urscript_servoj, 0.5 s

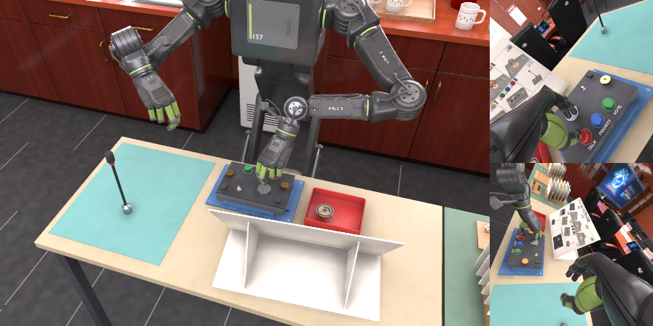R joints 53 32 -22 100 72 -100 -18, 499 -178 1083, 0 0 -100, 50 87 0, 31, tips 15 24 124, 24 70 125, 6 70 125, -10 40 66, -21 40 59. L joints 61 43 -90 121 28 -68 68, 418 90 876, -1 1 -100, -94 34 1, 29, tips 15 -25 124, 24 -69 126, 7 -69 125, -10 -40 66, -21 -39 59. Torso joints 471. Base. Camera 1280 328 1789, -68 -25 -69, -32 95 -2
servoj([0.9287, 0.5650, -0.3783, 1.7412, 1.2598, -1.7468, -0.3209]) # right
rq_move(172) # right
set_thumb([0.015, 0.024, 0.124]) # right
set_index([0.024, 0.070, 0.125]) # right
set_middle([0.006, 0.070, 0.125]) # right
set_ring([-0.010, 0.040, 0.066]) # right
set_little([-0.021, 0.040, 0.059]) # right
servoj([1.0617, 0.7521, -1.5636, 2.1178, 0.4889, -1.1895, 1.1841]) # left
rq_move(177) # left
set_thumb([0.015, -0.025, 0.124]) # left
set_index([0.024, -0.069, 0.126]) # left
set_middle([0.007, -0.069, 0.125]) # left
set_ring([-0.010, -0.040, 0.066]) # left
set_little([-0.021, -0.039, 0.059]) # left
set_torso([0.471])
set_base([0.000, 0.000, 0.0000])

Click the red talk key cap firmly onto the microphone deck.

servoj([0.9277, 0.5664, -0.3769, 1.7465, 1.2611, -1.7480, -0.3181]) # right
set_thumb([0.016, 0.024, 0.124]) # right
set_index([0.024, 0.069, 0.125]) # right
set_middle([0.006, 0.069, 0.125]) # right
set_little([-0.022, 0.040, 0.059]) # right
servoj([1.0765, 0.7570, -1.5486, 2.1458, 0.5024, -1.2149, 1.1851]) # left
set_ring([-0.010, -0.040, 0.067]) # left
